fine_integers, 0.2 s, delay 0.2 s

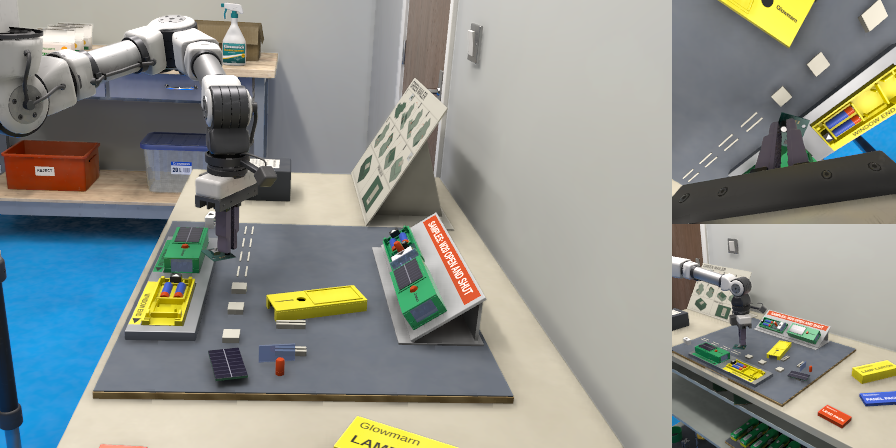R 596 -58 911, 0 0 -100, -47 -88 0, 9. Base. Camera 696 -1172 1346, 6 94 -33, 100 -5 5
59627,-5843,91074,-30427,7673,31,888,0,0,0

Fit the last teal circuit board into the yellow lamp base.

55805,-11518,90984,-31311,-1730,50,714,0,-2,0
